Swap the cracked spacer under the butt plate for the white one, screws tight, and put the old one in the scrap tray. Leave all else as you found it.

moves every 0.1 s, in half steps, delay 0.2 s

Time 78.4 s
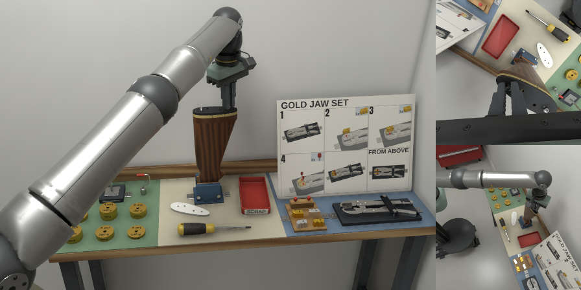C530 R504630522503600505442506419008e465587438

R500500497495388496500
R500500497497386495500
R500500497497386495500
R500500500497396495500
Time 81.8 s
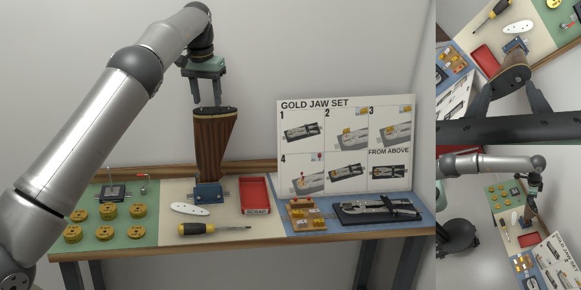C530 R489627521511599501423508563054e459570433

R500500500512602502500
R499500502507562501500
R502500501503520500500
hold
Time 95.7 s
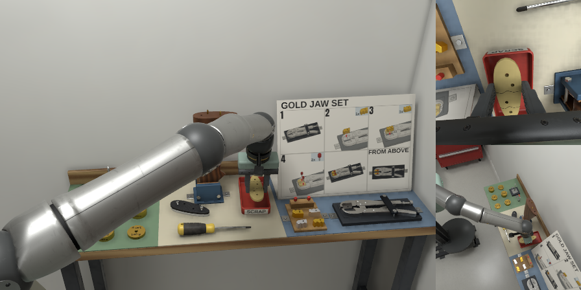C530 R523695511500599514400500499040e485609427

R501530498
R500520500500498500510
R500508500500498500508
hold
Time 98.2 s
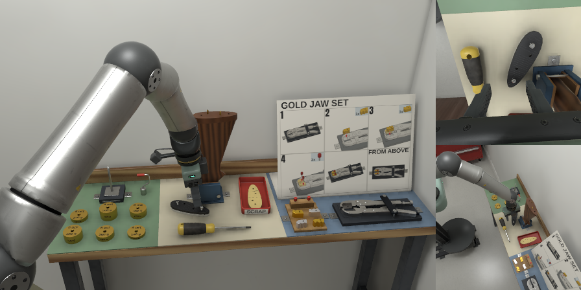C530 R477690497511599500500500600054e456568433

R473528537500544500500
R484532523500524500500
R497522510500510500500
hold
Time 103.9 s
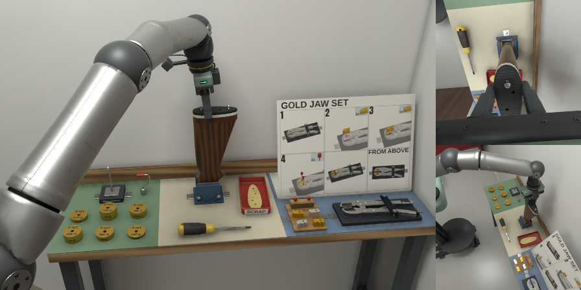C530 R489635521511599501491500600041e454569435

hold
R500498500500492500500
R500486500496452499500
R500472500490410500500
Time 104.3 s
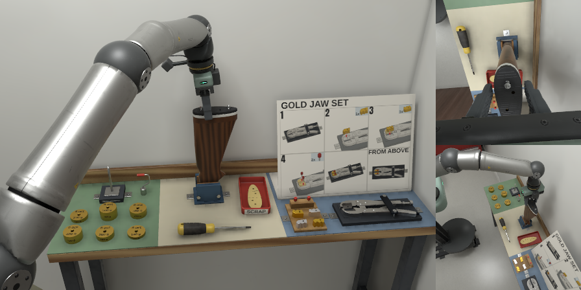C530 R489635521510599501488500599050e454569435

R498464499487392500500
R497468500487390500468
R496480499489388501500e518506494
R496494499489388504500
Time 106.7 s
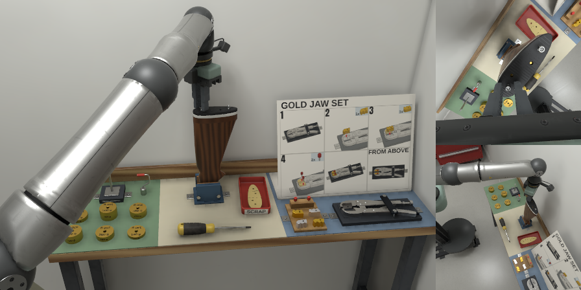C530 R485630520500600500573500432008e466576432

R500502500500592500500
R500502500500612500500
R500502500500618500500
R501502498500618500500
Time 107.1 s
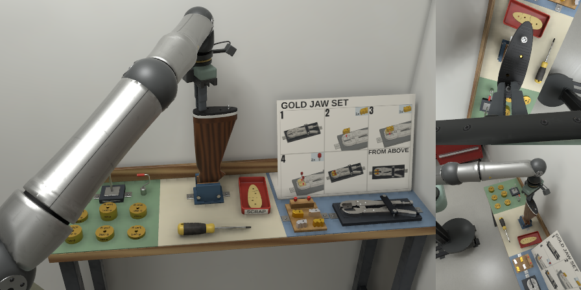C530 R485630520500600500512500401008e465576432

R501502498500618500500
R501502498500616500500e493494502
R501502498500616500500
R501502498500618500500
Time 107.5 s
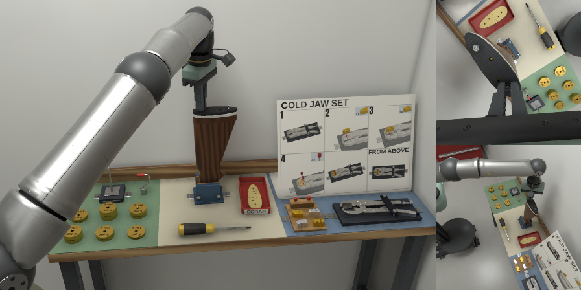C530 R485630520500600500439500421008e463573432

R501502498499618502500
R501502498499616502500
R501502498498618499500e492496504
R501502498498618499500
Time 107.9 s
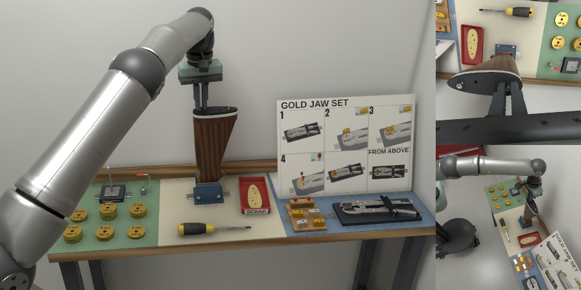C530 R485631521500600501400500498008e460572433

R501502498500618500500
R501502498500616500500
R500502500500616500500
R500502500500618500500
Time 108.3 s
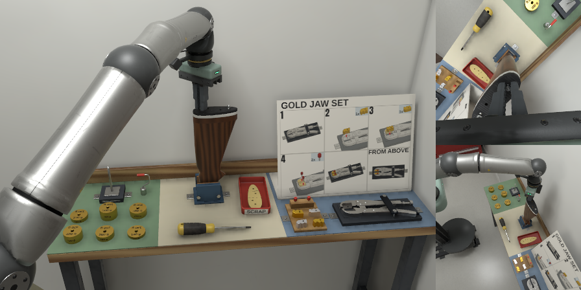C530 R485631520500600500436500577008e457570434

R500502500500618500500
R500502500500616500500
R500502500500616500500e490498502
R500502500500618500500
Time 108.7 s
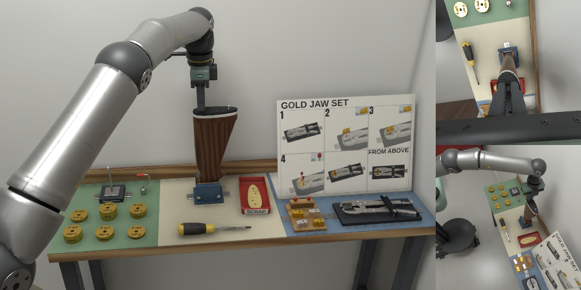C530 R485631520500600500520500598008e454569436

R500502500500618500500
R500502500500616500500
R500502500500608500510
R500502500500566500507
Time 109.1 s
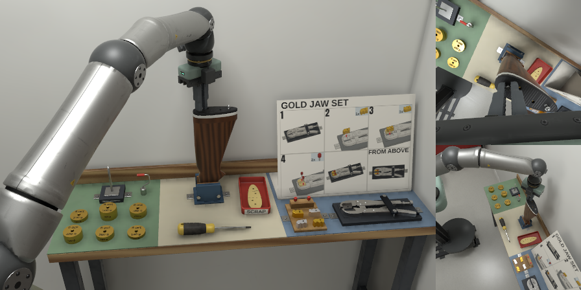C530 R485631520500600500593500536008e451569437

R500500500500522500500
hold
hold
hold
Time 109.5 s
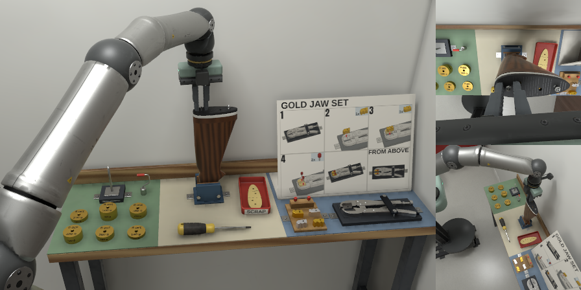C530 R485631520500600500598500518015e450569437

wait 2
R500500500500450500500
R500500500500402500500
R500500500500386500500e518502491
R500502500500384500500
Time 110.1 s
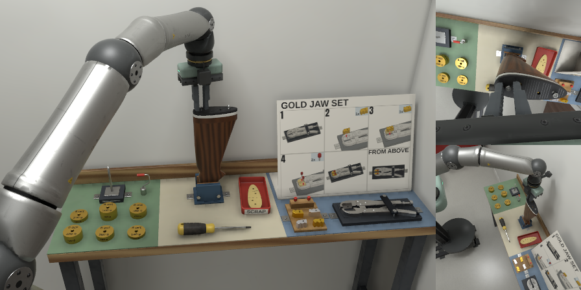C530 R485631520500600500585500552015e451569437

R500502500500382500500
R500500500500384500500
R500500500500384500500
R500500500500382500500
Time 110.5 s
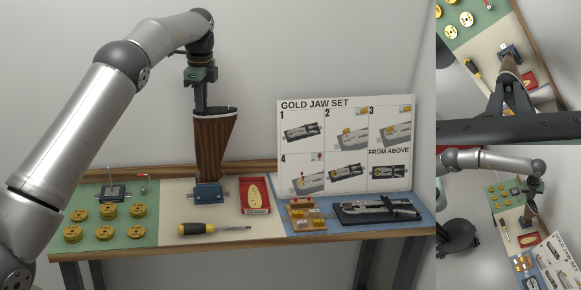C530 R485631520500600500514500599015e454569435

R500500500500382500500e519508492
R500500500500384500500
R501500498500384500500
R500498500500382500500
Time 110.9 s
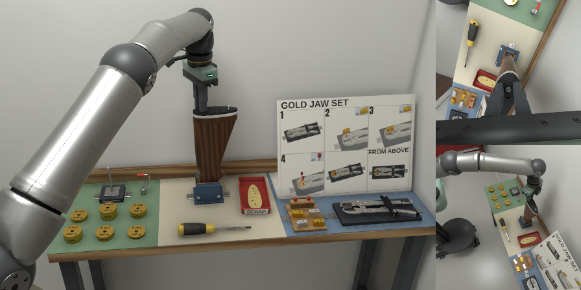C530 R485631520500600500431500573015e458571434

R500500500500382500500
R499502502500384500500
R498500499498384499500
R501500498498382499500e517510495
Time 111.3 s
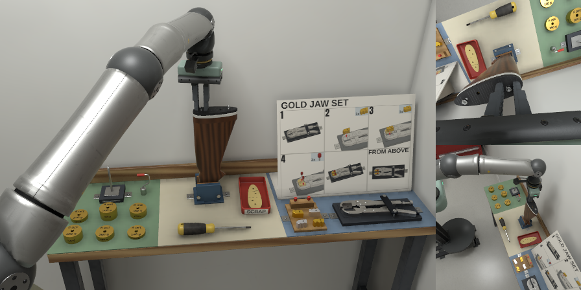C530 R485631520500600500400500492015e460572433

R500500500500382500500
R502500501500384500500
R499500502500384500500
R500500500500382500500
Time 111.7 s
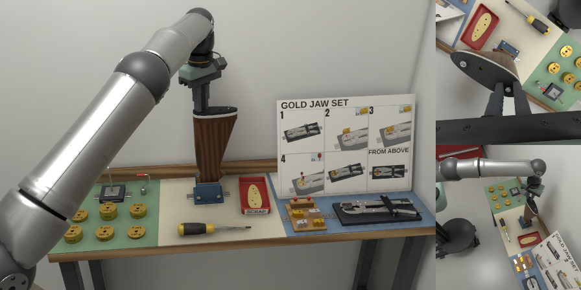C530 R485631520500600500444500417015e463574433

R501500498500382500500
R500500500500384500500e515512497
R499500502500384500500
R500500500500390500485
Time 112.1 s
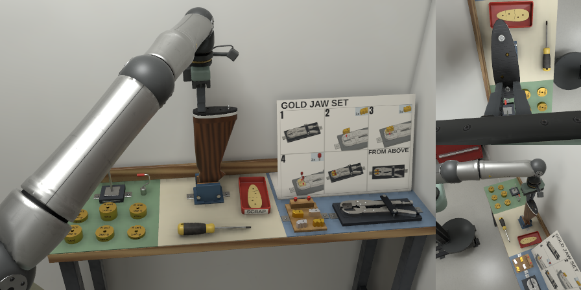C530 R485631520500600500529500404015e466576432

R500500500500432500500
R500502500500486500500
R500502500500548500500
R500502500500594500500
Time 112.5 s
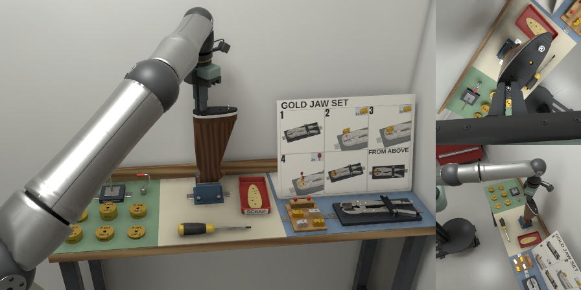C530 R485631520500600500572500430008e467577432

R500502500500612500500
R501502498500616500500e494496501
R501502498500618500500
R501502498500618500500
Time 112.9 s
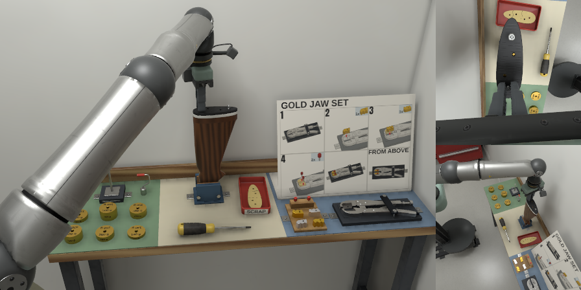C530 R485631520500600500501500400008e465575432

R501502498500618500500
R501502498500618500500
R501502498498616499500
R501502498497616500500e490498502
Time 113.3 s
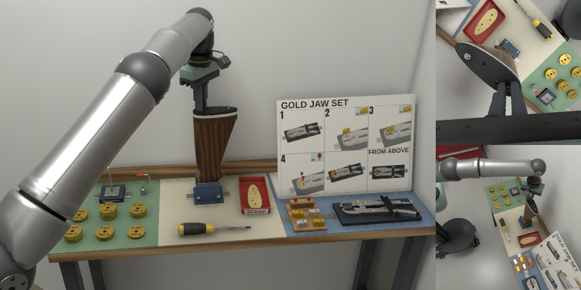C530 R485631521500600501422500437008e462573433

R500502497499618502500
R500502497500618500500
R500502497500616500500
R500502497499616502500
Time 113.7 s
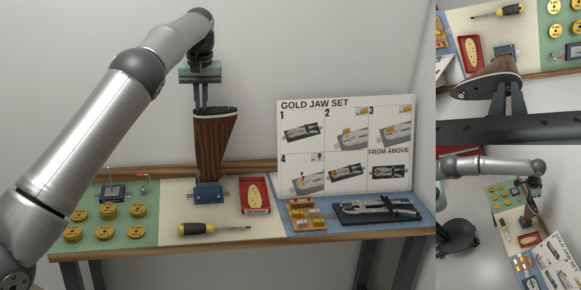C530 R485631521500600501402500521008e460571433

R500502497499616502500
R500502497499618502500e489498504
R498502499498618499500
R498502499498618499500
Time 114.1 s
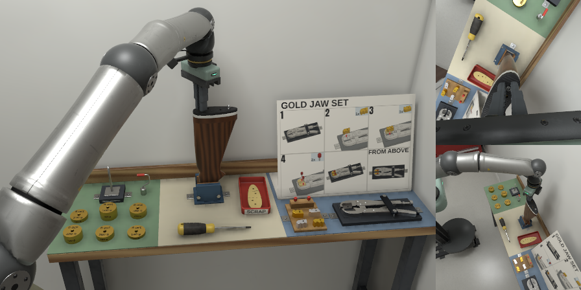C530 R485631521500600501455499589008e457570434

R498502499500616500500
R498502499500618500500
R498502499500618500500e492498504
R498502499500616500500
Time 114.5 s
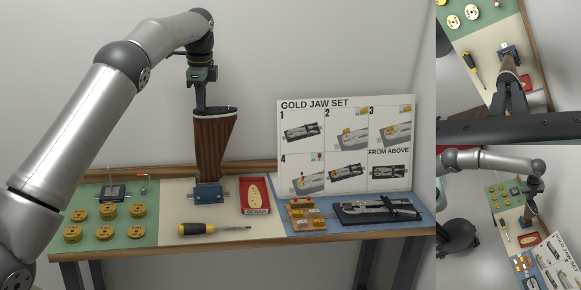C530 R485631520501600500541500591008e453569436

R498502499502616501500
R500502500500610500510
R500502500499568502507
hold
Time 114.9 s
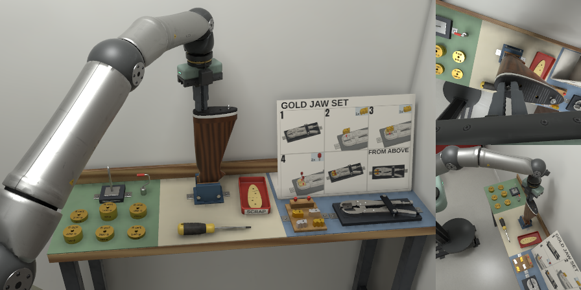C530 R485631520500600500596500527010e450569437

hold
hold
hold
hold
hold
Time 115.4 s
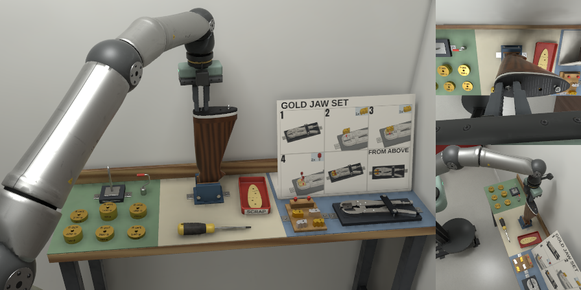C530 R485631520500600500598500518015e450569437

R500500500500450500500
R498500499500402500500
R500500500500386500500
R500498500500384500500
R500500500500384500500
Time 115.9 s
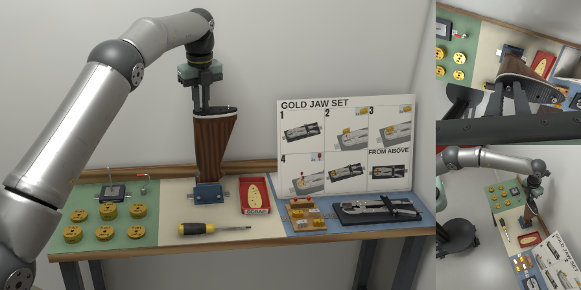C530 R485631520500600500579500561015e452569436

R500500500500384500500e520502491
R500500500500382500500
R501500498500382500500
R500500500500382500500
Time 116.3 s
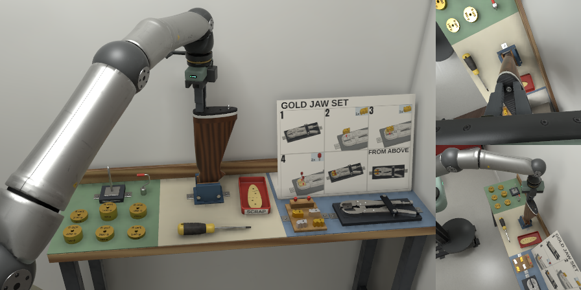C530 R485631520500600500503500600015e455569435

R500500500500384500500
R500500500500384500500
R500500500500384500500
R500500500498382499500e518512497
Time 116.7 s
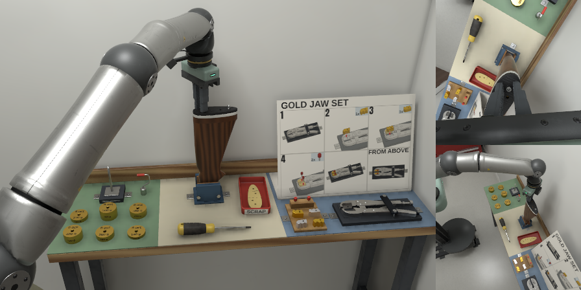C530 R485631520500600500424500564015e458570434

R500500500498384499500
R500500500500384500500
R500500500500382500500
R500500500500382500500
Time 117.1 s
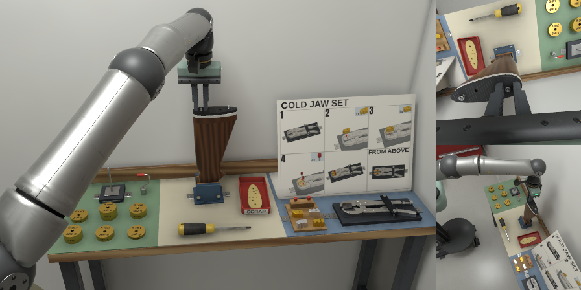C530 R485631520500600500402500481015e461572433

R500500500500384500500
R500500500500384500500
R500500500500382500500e514514498
R500500500500382500500
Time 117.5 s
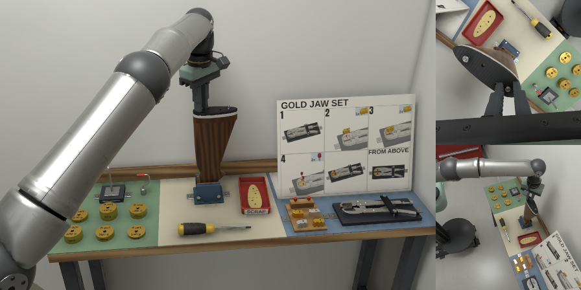C530 R485631520500600500454500411015e464574432

R503500500500382500500
R499500502500384500500
R500500500500392500485
R500500500500434500500
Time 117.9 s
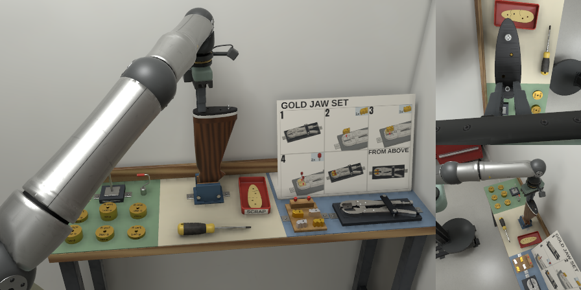C530 R485631520500600500550500413015e466576432

R500500500500488500500
R500500500500546500500e501498498
R500500500500592500500
R501500498500612500500
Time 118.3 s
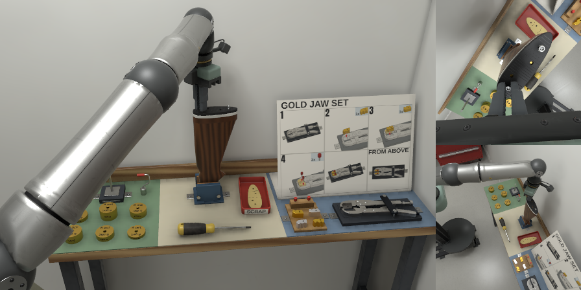C530 R485631520500600500568500426008e466577432

R501500498500616500500
R501500498500618500500
R501500498498618499500e490496502
R501500498498618499500
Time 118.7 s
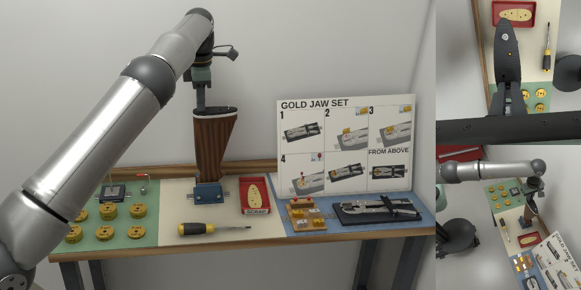C530 R485631520500600500490500400008e464574432

R501500498500618500500
R500500497500618500500
R500500497500616500500
R500500497499616502500
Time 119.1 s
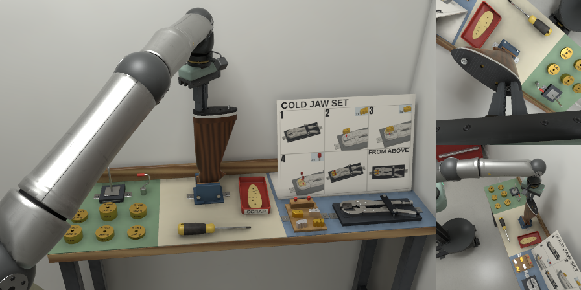C530 R485631521500600501416500446008e462572433

R500500497499618502500e491498505
R500500497499618502500
R500500497499618502500
R500500497500616500500
